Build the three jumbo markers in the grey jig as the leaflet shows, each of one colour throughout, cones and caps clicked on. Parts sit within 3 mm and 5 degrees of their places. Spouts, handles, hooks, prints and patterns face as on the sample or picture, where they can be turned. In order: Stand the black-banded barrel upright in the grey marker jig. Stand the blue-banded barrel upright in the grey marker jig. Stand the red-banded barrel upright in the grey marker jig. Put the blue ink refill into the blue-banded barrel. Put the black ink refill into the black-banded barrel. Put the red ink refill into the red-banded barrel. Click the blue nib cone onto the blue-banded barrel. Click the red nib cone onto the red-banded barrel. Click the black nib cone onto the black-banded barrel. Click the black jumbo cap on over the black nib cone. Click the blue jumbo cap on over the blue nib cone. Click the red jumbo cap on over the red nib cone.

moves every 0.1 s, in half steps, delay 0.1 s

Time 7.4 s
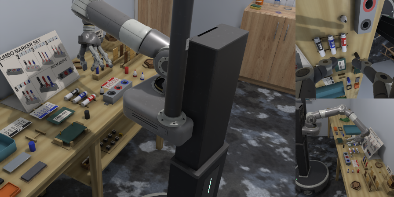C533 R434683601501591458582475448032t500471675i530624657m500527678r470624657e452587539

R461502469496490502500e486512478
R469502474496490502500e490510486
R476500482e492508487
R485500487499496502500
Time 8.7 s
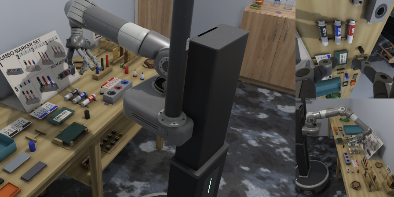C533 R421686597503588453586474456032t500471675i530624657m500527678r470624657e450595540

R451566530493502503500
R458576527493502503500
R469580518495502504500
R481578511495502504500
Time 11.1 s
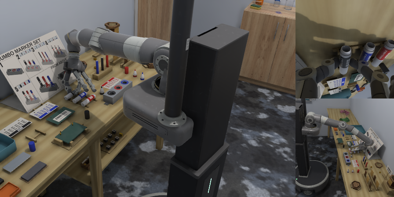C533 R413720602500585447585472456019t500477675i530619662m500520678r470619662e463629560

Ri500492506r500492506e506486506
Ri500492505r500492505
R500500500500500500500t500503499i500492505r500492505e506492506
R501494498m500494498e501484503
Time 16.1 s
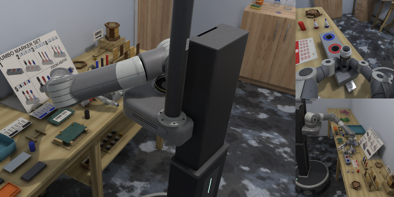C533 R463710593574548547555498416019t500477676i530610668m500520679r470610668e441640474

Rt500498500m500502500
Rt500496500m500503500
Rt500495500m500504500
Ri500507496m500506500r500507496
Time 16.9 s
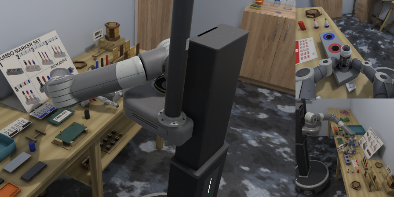C533 R463710593574548547555497416032t500471676i530621660m500527678r470621660e441640474

R482486488497500501500e499490494
R476480486492498504500i500501499r500501499e500490490
R475478488487496513500e497482491
R478480493480496518500e492464497
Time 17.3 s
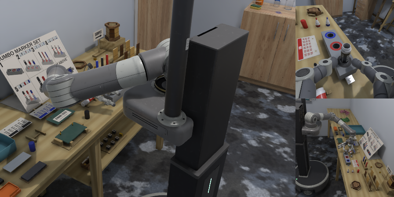C533 R458707590571554545556495417032t500471676i530624657m500527678r470624657e441637471

R479482498474496521500e487442508
R478484504471496521500
R472484505471494521500
R468486505473494523500
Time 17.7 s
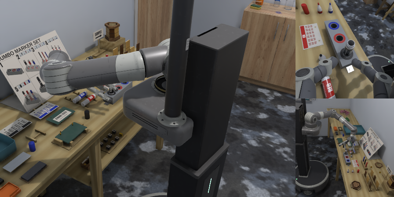C533 R452703590560572535561488421032t500471676i530624657m500527678r470624657e438622477

R465490505473494523500
R463492509471494521500
R462494510469494520500
R462496510471496521500e504428580
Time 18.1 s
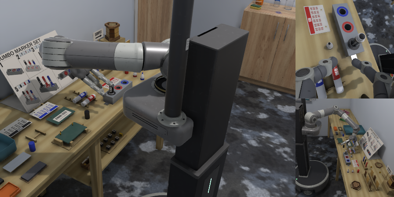C533 R445702591547585522566482427032t500471676i530624657m500527678r470624657e436609485

R462496510471496521500
R462498510471494521500
R462504510469494520500
R462506510469494520500
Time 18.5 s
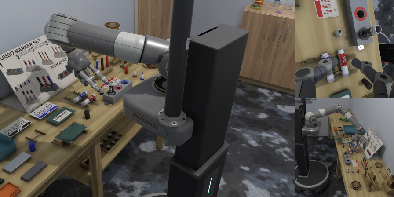C533 R436702593533594503572477434032t500471676i530624657m500527678r470624657e438596502

R465508513469496520500
R469512510470496519500
R472518510470494519500
R476522508468494519500
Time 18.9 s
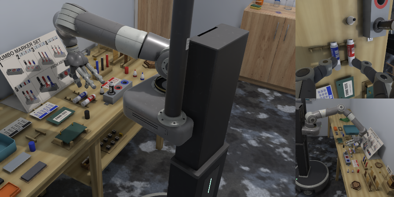C533 R428704595520596482578473443032t500471676i530624657m500527678r470624657e442593521

R482526509468496519500
R487532508469496518500
R492532504473496515500
R496524502481496511500
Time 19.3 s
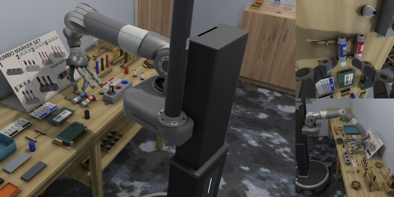C533 R423711596508591459584471454032t500471676i530624657m500527678r470624657e451601544

R500514500490498508500
R501508498
hold
hold
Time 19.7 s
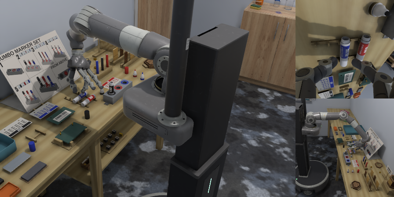C533 R423713596505589455585472456032t500471676i530624657m500527678r470624657e452604547

hold
R504516501
R507532500t500504500m500496500
R508534498t500505500
R507526497t500505500m500496500
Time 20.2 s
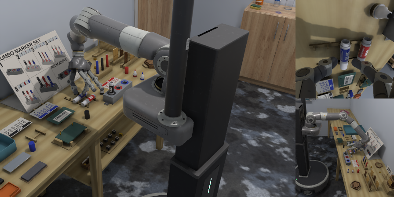C533 R424717596506589455585472456029t500472676i530624657m500525678r470624657e453607548

R504514498t500505500m500496500
R501504498500500500500t500505500m500496500
Rt500505500m500496500
Rt500501500m500499500
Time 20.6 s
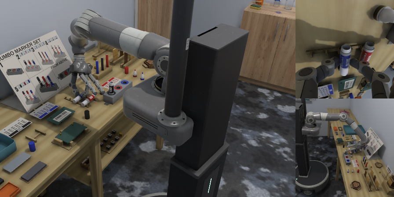C533 R425720596505589455585472456020t500478676i530624657m500521678r470624657e453608548

R500498500t500503499i500496503m500494498r500496503
R500492500t500503498i500493506m500493497r500493506
R500482500t500505498i500493506m500492497r500493506
R502464501501498498500i500492506m500493498r500492506
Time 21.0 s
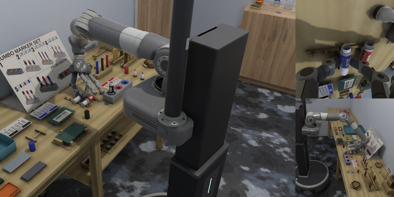C533 R425718595505589455585472456019t500478676i530620661m500520678r470620661e452606547

R502446501504494498500i500492506r500492506
R503432502509488497500i500492506r500492506
R508422503514480493500i500492505r500492505
R514422505518476491500
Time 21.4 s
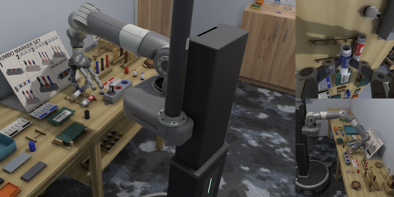C533 R426708596509591459587473458018t500478676i530612667m500520678r470612667e451598544

R520430506521474490500
R525440510523472491500i500496502r500496502
R527450511522472493500
R529458510523472494500
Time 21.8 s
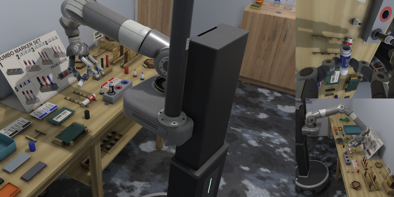C533 R430693598520595476592473472018t500478676i530605671m500520678r470605671e449585531

R531466511525472495500
R533472512524472497500e494468433
R534476514524472497500e497470437
R534480514524474500500
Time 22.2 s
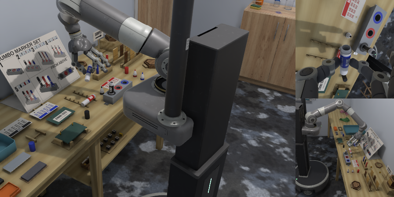C533 R438684602526597501596475489018t500478676i530603672m500520678r470603672e448574515

R535484512526474501500
R537488513525472502500
R536488515524472504500
R538492516524472504500
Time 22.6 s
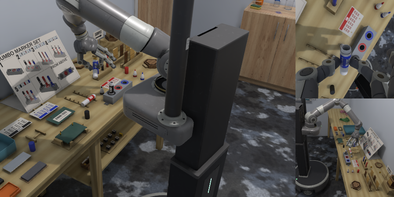C533 R446681605521595523597477505018t500478676i530603672m500520678r470603672e451565505

R539494514524474507500
R539498514523474508500
R539500514522474507500
R539500514520476509500
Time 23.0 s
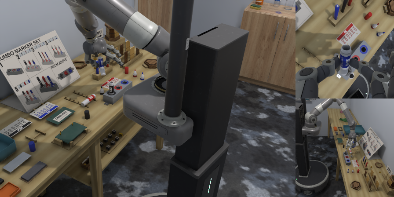C533 R454680609510590543596480521018t500478676i530603672m500520678r470603672e458554504

R534502514518478510500
R531502511516480508500
R525502510513484509500
R522500510512486508500
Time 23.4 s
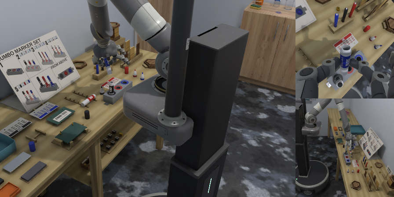C533 R461681611496584555592482534018t500478676i530603672m500520678r470603672e476541520

R520500509510486507500e567478562
R522502510510484509500e563486560
R524504511512482511500
R525506512512480511500
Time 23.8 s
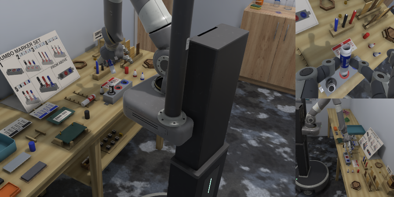C533 R465681614485578561589484543018t500478676i530603672m500520678r470603672e490537533

R530508513513478513500e551508564
R536514515515476517500e551520571
R538518516514472519500e556530581
R539520517513472521500e559540588
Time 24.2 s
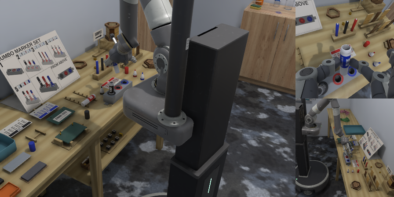C533 R471682616470570564583486554018t500478676i530603672m500520678r470603672e498539543

R538522516513472521500e559550588
R536528515513472521500
R535532516512472522500
R535538516510472524500
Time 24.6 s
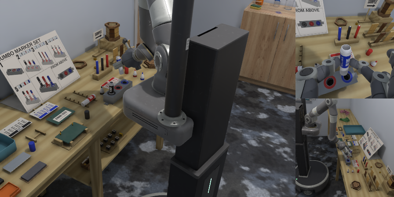C533 R477686620446557562571492570018t500478676i530603672m500520678r470603672e510549561

R532544514509472523500
R525550510507474522500
R517544507506480516500
R509534504505488511500
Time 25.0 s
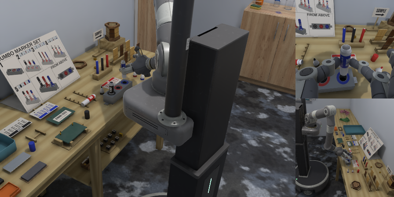C533 R483696622424541551555498583018t500478676i530603672m500520678r470603672e528571580

R504518501501494506500e509532516
R503508499
hold
hold
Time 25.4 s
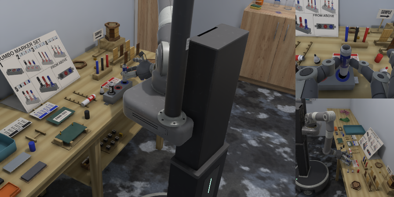C533 R484699623421538548551499586018t500478676i530603672m500520678r470603672e529575582

R499506497501500498500
R499512494
R499520494
R501528498
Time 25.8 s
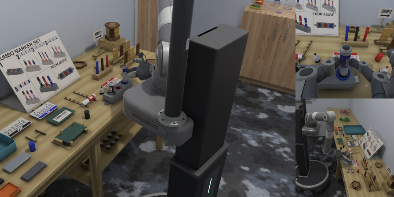C533 R484701622421538548551498586018t500478676i530603672m500520678r470603672e529577583

R500534500
R500536500
R502528501
R503520499
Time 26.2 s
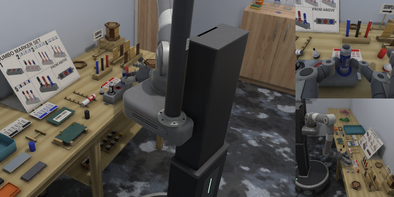C533 R484708622421538548551498586018t500478676i530603672m500520678r470603672e530584586

R501510498
hold
hold
R500500500t500504499m500495499
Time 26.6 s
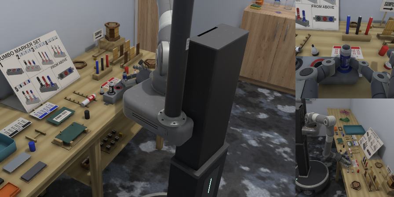C533 R484710622421538548551498586018t500478676i530603672m500520678r470603672e530586586

R500502500t500501500m500498500
Rt500499500m500501500
Rt500498500m500502500
Rt500496500m500503500
Rt500495500m500504500
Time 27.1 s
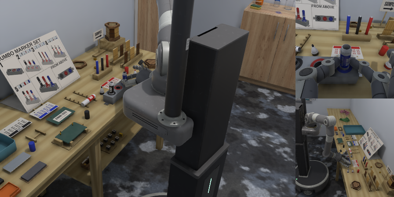C533 R484710622421538548551498586022t500477676i530603672m500522678r470603672e530586586

Rt500495500i500511494m500504500r500511494
Ri500515490r500515490
Ri500515490m500502500r500515490
R504498498i500506495r500510492
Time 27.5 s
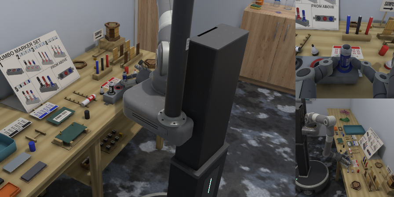C533 R484710622421538548552498586031t500472676i530615666m500526678r470615666e530586586

R512494493t500499500r500510491
R522484486i500505496r500505496e503482495
R532468478499502497500r500503497
R529452471497508493500i500505496
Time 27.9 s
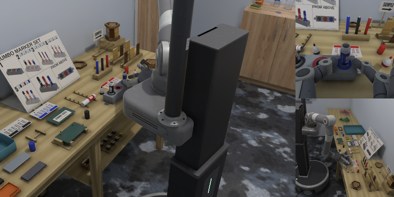C533 R489707619422539549552498585033t500471676i530619662m500527678r470623658e531582585

R520436467495514489500i500505495
R504434466494520484500i500504496r500501499
R489442471492524480500i500504496
R477454473490528479500i500503497e432408430
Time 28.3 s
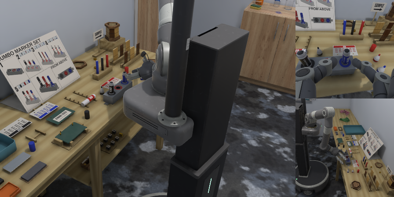C533 R491694612435549557564495577033t500471676i530620661m500527678r470624657e525561574

R474462475489528481500e425416422
R471470478487528479500e429424416
R469474481486530478500i500503497
R466476482485530480500i500503497
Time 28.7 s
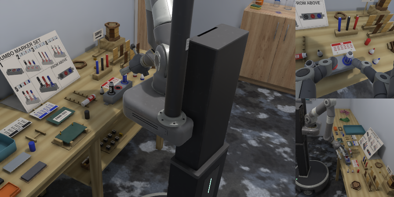C533 R485687608457564564578491562033t500471676i530619662m500527678r470624657e510544556

R464480483483530482500i500503497
R464482483483528482500i500503497
R462484484482528483500
R463488487483526486500
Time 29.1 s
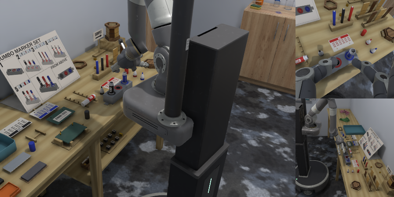C533 R479683604479576562588487545033t500471676i530616664m500527678r470624657e500535537

R469492489486522488500
R476494493488518492500i500506495
R477494494488516492500
R482496495490514493500e454506454
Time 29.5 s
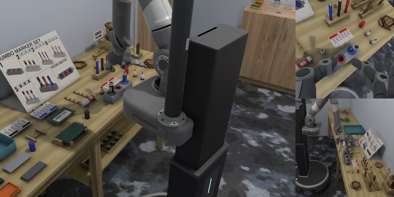C533 R474682602493582556593485533033t500471676i530617663m500527678r470624657e490534525

R482498495492510494500i500505496e454510457
R488500497492510494500i500505496
R488498497493510496500i500505496
R486500495493508496500i500504496
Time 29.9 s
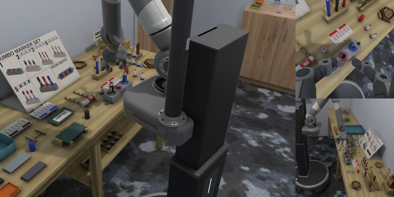C533 R471681600500586551595484527033t500471676i530622659m500527678r470624657e479537514

R486500495493508496500
R482496498493512496500i500503497
R476494496489516495500i500505496
R471496493487518494500i500503497e428578435
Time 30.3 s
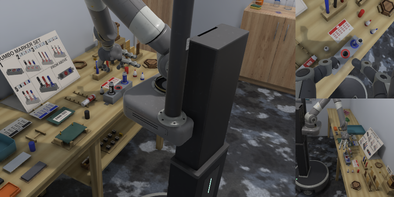C533 R467681600506589546596483521033t500471676i530622660m500527678r470624657e465546501

R471498493483522493500i500502498e442572461
R470500491478528493500e451568484
R465502491476530493500e462558506
R463506490476528496500
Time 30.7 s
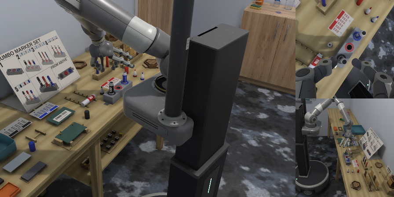C533 R460680597517593531598480506033t500471676i530624657m500527678r470624657e451562491

R465508491475528498500
R465510491474528499500
R462514491476528500500
R462518491474530502500
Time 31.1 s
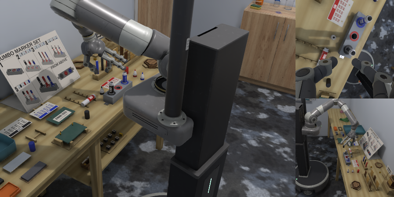C533 R451682594524597507596477486033t500471676i530625657m500527678r470624657e446573501

R463522490473530504500
R465526491475528505500
R464536493476528508500
R464546493477528509500
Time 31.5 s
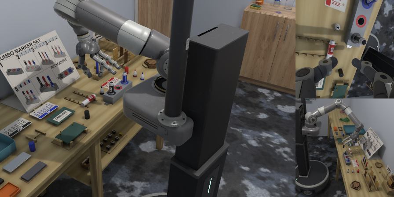C533 R443688591521597484592475469033t500471676i530625657m500527678r470624657e445579515

R467562492479526510500
R471576493480524508500
R477580494484518509500
R486576495491512506500
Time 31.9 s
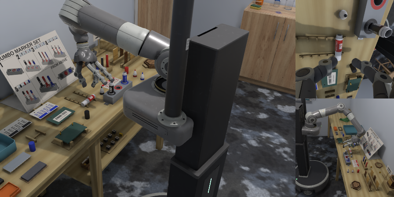C533 R436704590512594468587474457033t500471676i530625657m500527678r470624657e445590527

R495558497497506505500
R498536499
R500516500
hold
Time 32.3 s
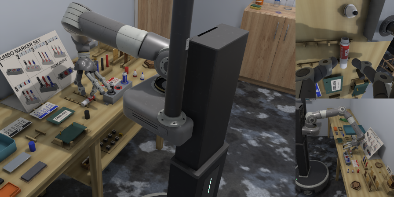C533 R436713589509593466586475455033t500471676i530625657m500527678r470624657e445596530

R500500500
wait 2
R502508501
R504518501
R506524499500502500500
